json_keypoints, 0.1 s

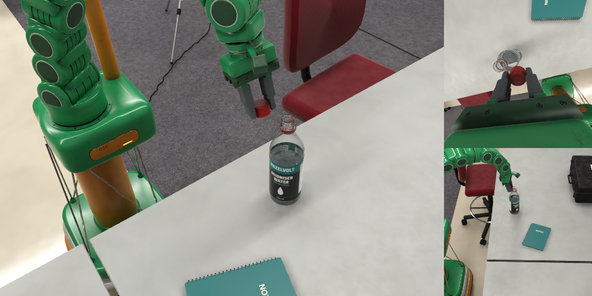R 616 243 1105, 20 9 -98, -14 -98 -12, 34. Camera 1156 -167 1645, -62 36 -69, 56 83 -7
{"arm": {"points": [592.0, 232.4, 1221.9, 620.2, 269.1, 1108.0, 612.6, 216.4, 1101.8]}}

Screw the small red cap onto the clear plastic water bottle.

{"arm": {"points": [594.3, 258.7, 1224.2, 621.5, 282.2, 1109.3, 623.9, 262.2, 1107.5]}}
